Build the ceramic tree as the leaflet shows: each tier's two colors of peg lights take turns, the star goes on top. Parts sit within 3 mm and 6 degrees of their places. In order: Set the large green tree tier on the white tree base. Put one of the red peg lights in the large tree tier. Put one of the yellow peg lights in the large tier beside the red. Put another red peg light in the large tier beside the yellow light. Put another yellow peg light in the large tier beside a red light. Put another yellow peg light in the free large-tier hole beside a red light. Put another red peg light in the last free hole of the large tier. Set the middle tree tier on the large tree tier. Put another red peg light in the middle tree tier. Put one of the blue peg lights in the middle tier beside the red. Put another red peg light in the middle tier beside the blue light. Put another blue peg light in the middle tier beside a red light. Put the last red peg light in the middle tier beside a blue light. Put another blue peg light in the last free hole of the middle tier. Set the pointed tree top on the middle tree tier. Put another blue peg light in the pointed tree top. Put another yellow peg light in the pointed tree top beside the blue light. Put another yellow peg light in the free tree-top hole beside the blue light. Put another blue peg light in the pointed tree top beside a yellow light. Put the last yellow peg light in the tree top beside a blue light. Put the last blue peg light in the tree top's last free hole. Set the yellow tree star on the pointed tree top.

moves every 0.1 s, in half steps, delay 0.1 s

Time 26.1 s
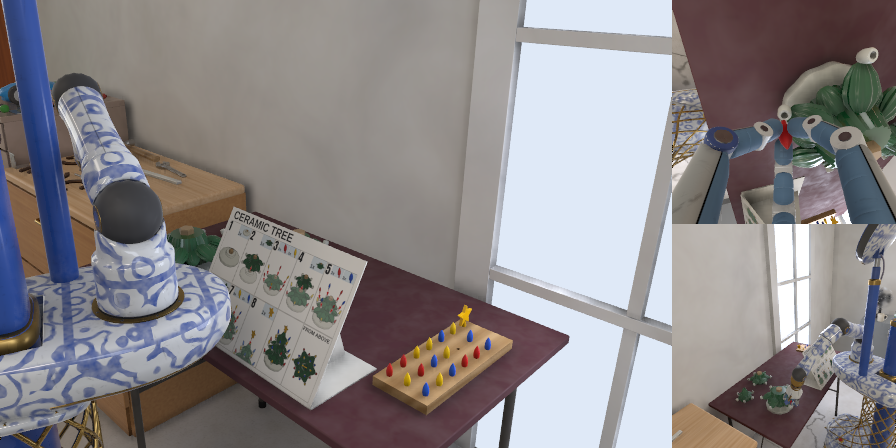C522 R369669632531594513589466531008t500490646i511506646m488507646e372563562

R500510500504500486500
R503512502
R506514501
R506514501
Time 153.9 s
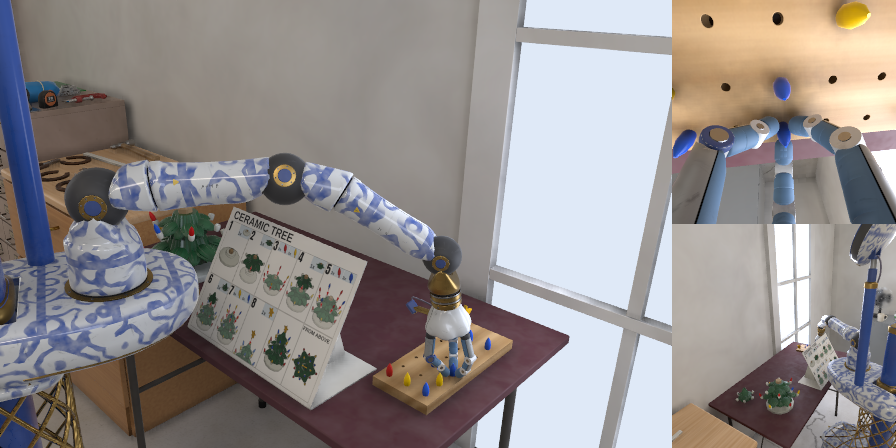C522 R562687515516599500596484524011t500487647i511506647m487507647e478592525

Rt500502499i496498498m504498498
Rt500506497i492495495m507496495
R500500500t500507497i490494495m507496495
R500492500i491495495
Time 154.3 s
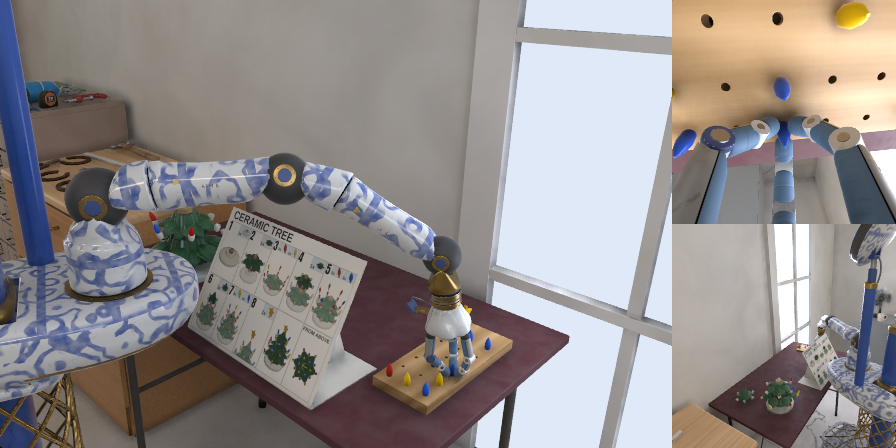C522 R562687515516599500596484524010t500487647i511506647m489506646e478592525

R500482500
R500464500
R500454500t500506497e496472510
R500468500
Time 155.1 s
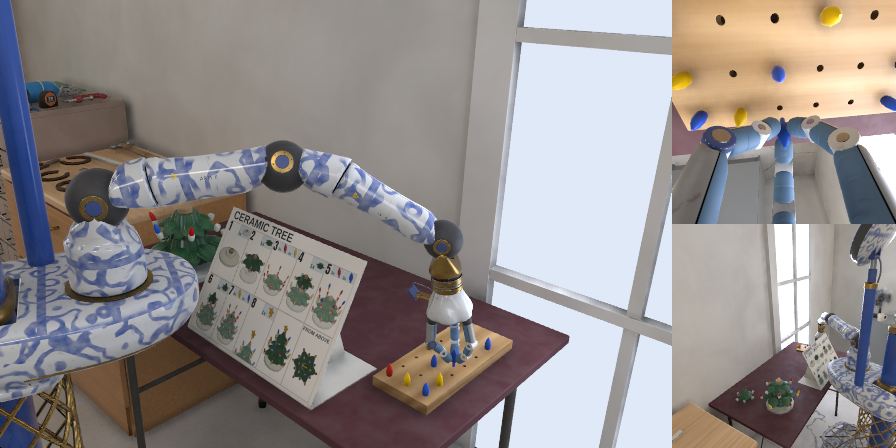C522 R562679515516599500596484524009t500488646i510506647m488506646e477587527

R497472519
R485464535501500503500
R469462549
R453462567501500503500
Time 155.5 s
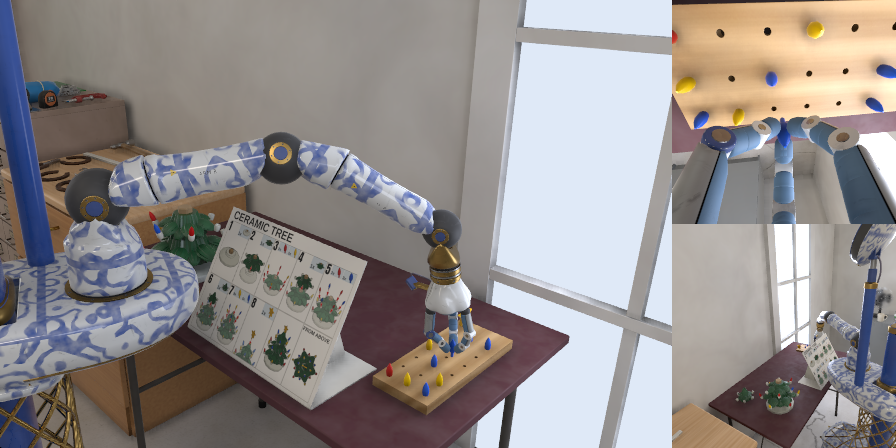C522 R559673520515599500596485524009t500488646i510506647m488506646e474579532

R439464577501500506500
R431468579500500507500t500507496i491494494m508495495
R428472580500500507500t500508496i489493494m510494495
R425474581500500507500t500509496e452448557
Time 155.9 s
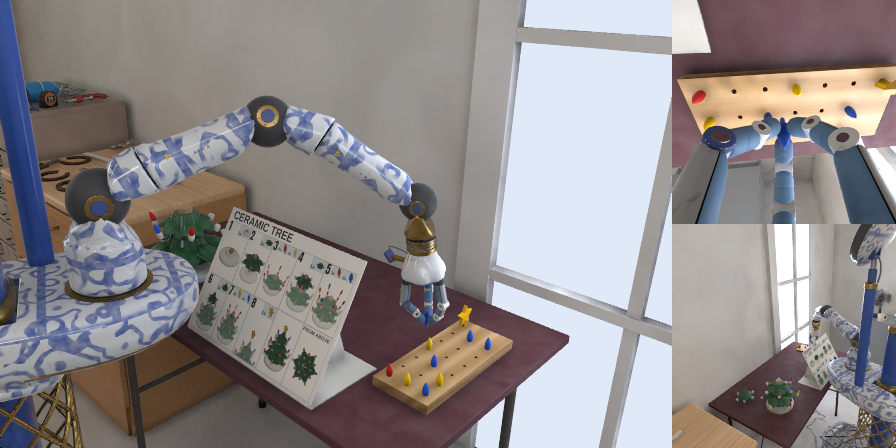C522 R546666537513599501596488524009t500488646i510506646m488506646e465564544

R425478578500500507500m510494495e451456554
R425480578502500508500e452460546
R425482578502500508500
R425482578502500508500
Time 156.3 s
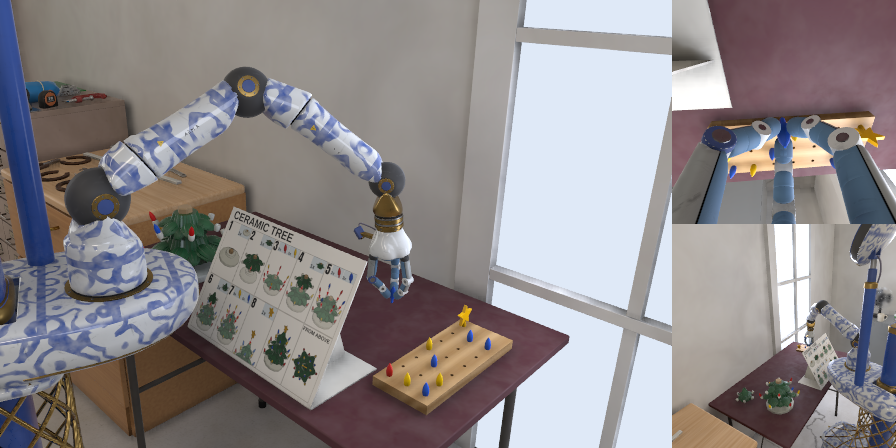C522 R529661554508600502597492524009t500488646i510506647m489506646e454554554

R425482578502500508500
R424484575502500508500
R421486576499500509500
R421486576499500509500t500507496i491493494m508495495
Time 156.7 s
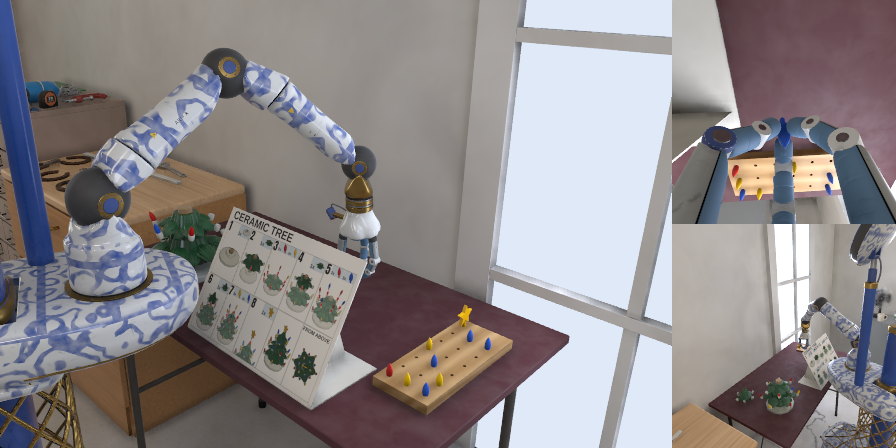C522 R514658569504600503597496524009t500488646i510506647m489506646e446549559

R421488576502500508500t500506497i492494495m507496496
R422488574502500508500i493494496e451486526
R421488576502500508500i493495496e451488526
R420490575502500508500e454488523
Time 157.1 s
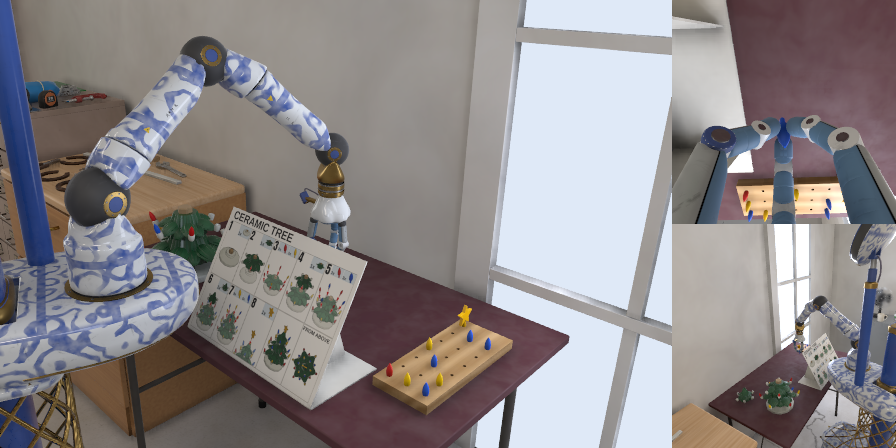C522 R496655585498600503597501524009t500487646i510505647m488506646e435545565

R421490573502500508500
R421490573502500508500
R421490573502500508500
R418492574502500508500
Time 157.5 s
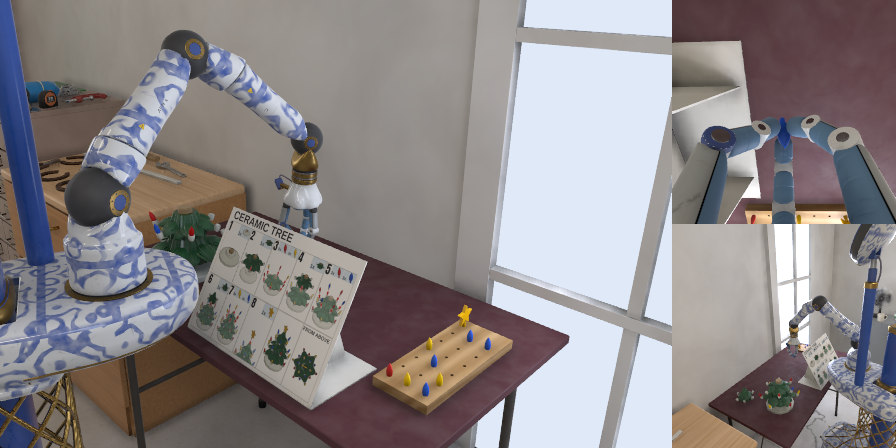C522 R478653601492600504597506524009t500487646i511505647m489506646e425542570

R418492574500500507500
R417492571501500506500
R417494571503500507500
R417494571503500507500e459508519
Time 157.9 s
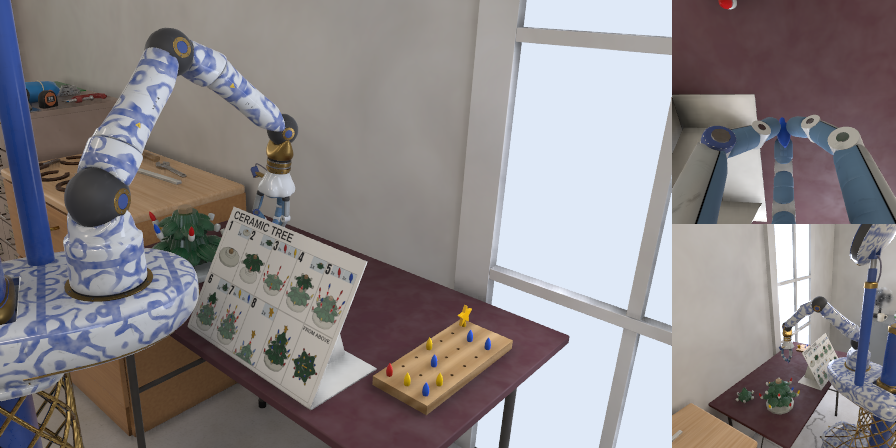C522 R460651617488599505596511524009t500487646i511505647m489506646e416542573

R416496570501500506500
R413498566501500506500
R418500559
R430500548502500504500
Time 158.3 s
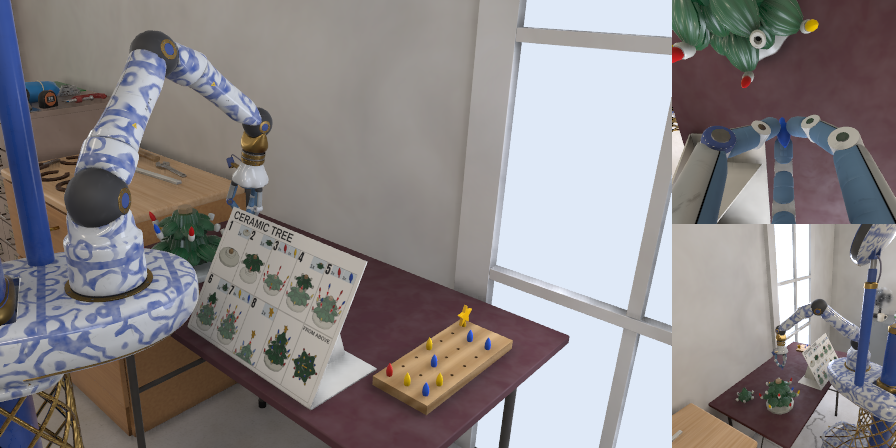C522 R441650632483598505596515524009t500487646i511505647m489506646e407544578

R443502535
R459504519501500503500
R474506507
R487504501
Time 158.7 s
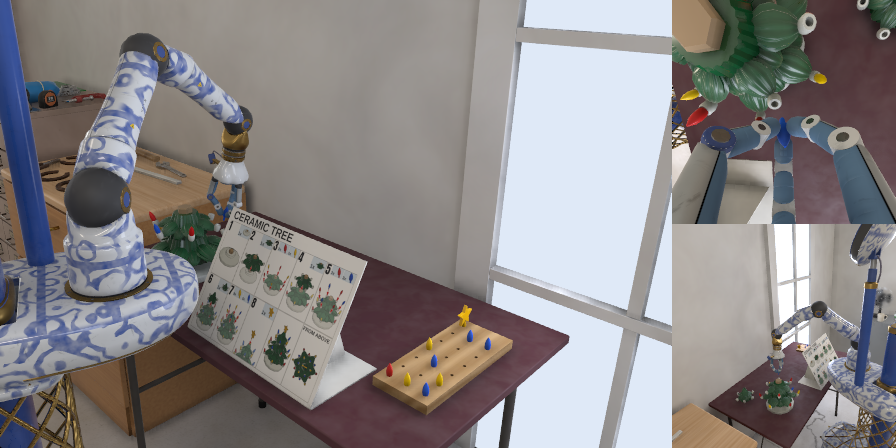C522 R428651640482598506596517524009t500487646i511505647m489506646e402545580

Ri492495496m506496497
hold
hold
R497506501499500502500
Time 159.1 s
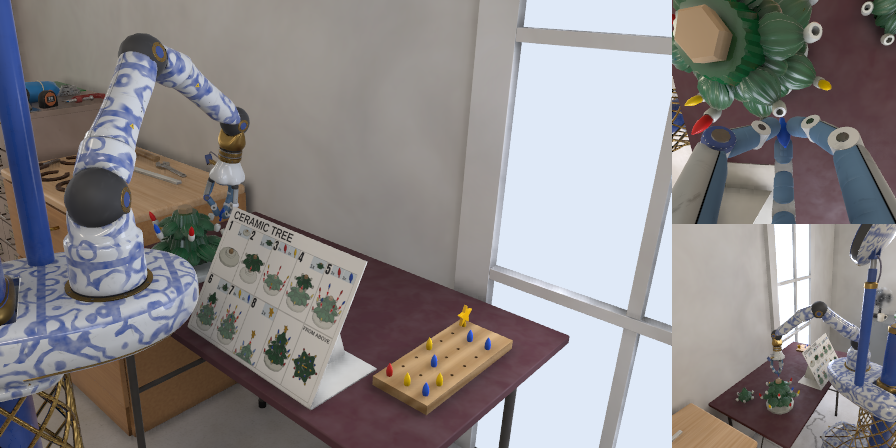C522 R426651640481598506596517524009t500487646i511506647m488506646e401545580

R494512501496498502500
R494516501
R493516500
R493516500
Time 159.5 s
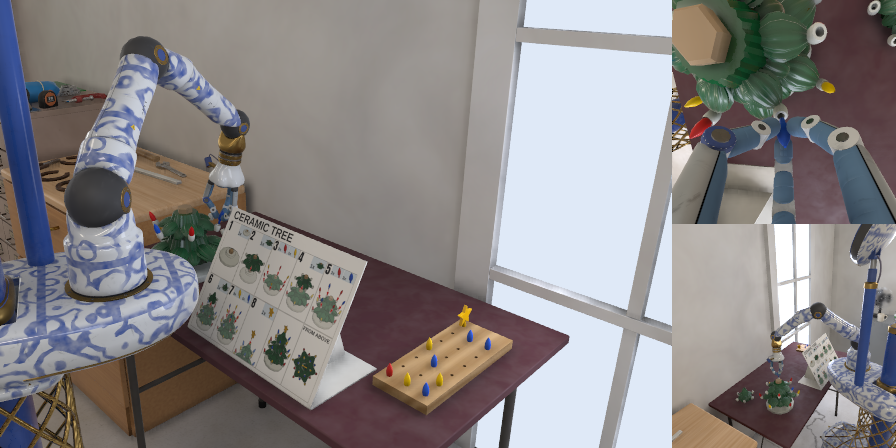C522 R425654641480598504595518525009t500487646i511506647m488506646e402547581

R494514501
R497508501
hold
hold
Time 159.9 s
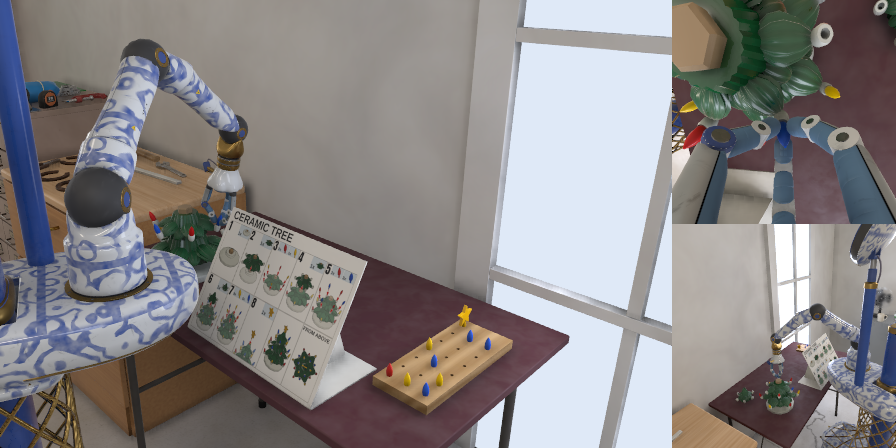C522 R424657641480598504595518525009t500487646i511506647m488506646e402548582

R500500500
Rt500505498i494496497m505497498
Rt500502499i498499499m502499499
R501498498499500502500t500499500i501500500m499500500
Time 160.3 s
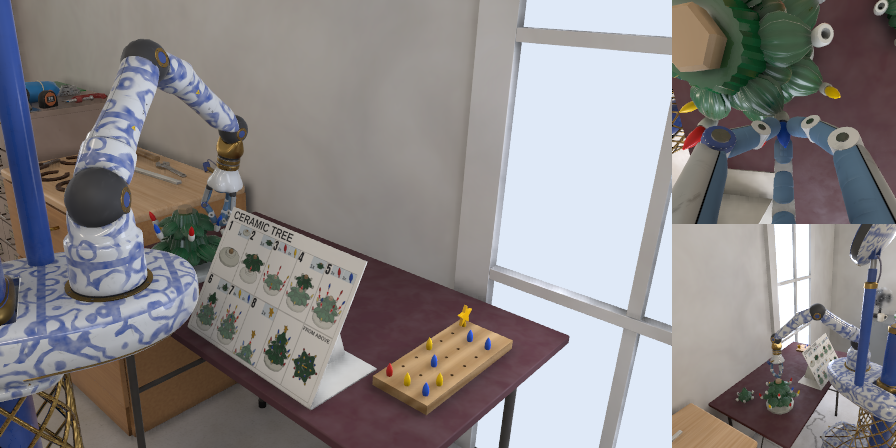C522 R424657641480598504595518525009t500487646i511506647m488506647e402548582

Rt500499500i501501500m499501500
R500496500t500498500i502501500m498501500
R502496501t500498500i502501500m498501500
R503494499t500494500i506503500m495503500
